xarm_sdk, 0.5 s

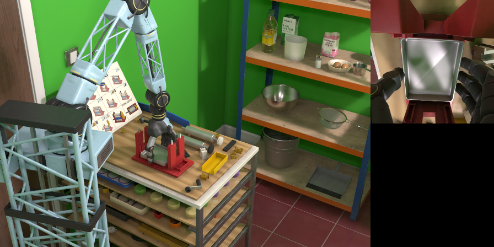R 489 -197 63, 0 -1 -100, 94 -33 1, 105, tips 0 -68 176, 30 61 178, 0 61 178, -30 61 178. Base. Camera -1330 -820 1347, 83 23 -51, 27 -96 0
arm.set_servo_cartesian([489.2, -197.4, 62.7, 179.7, 0.5, 70.8])
arm.set_gripper_position(586)
arm.move_thumb(0.0, -67.8, 176.0)
arm.move_index(30.3, 60.6, 178.3)
arm.move_middle(0.0, 60.5, 178.3)
arm.move_ring(-30.3, 60.6, 178.3)
base.move(0.0, 0.0, 0.0)

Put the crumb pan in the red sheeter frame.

arm.set_servo_cartesian([489.3, -197.4, 55.7, 179.6, 0.5, 70.8])
arm.set_gripper_position(503)
arm.move_thumb(0.0, -57.8, 176.5)
arm.move_index(30.3, 55.6, 178.1)
arm.move_middle(0.0, 55.5, 178.3)
arm.move_ring(-30.3, 55.6, 178.3)
base.move(-0.1, 0.0, 0.0)
